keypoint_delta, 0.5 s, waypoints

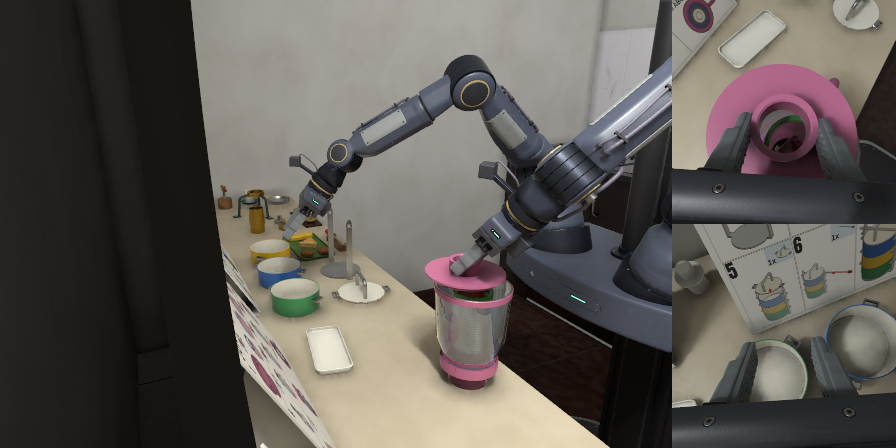R -125 381 1134, -63 78 -4, -6 0 100, 46. L 216 332 787, -49 76 42, 66 1 75, 53. Base. Camera 572, -1 31 95, 100 3 0

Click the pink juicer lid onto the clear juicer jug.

R500500500 L518507507494499493506500508 B500500500
